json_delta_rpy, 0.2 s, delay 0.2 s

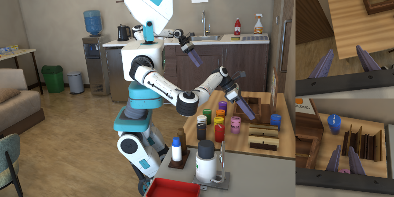R 576 -224 892, 58 -14 -80, -23 -97 0, 23. L 361 403 1010, 54 -18 -82, -32 -95 0, 70. Base. Camera 266 -1449 1459, -15 93 -35, 99 13 -8

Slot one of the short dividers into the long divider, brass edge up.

{"right": {"position": {"x": -1.0, "y": -4.9, "z": -0.8}, "rotation": {"roll": 0.0, "pitch": -0.1, "yaw": -0.5}}, "left": {"position": {"x": 3.7, "y": -3.1, "z": -0.1}, "rotation": {"roll": 0.0, "pitch": 0.0, "yaw": -0.4}}}
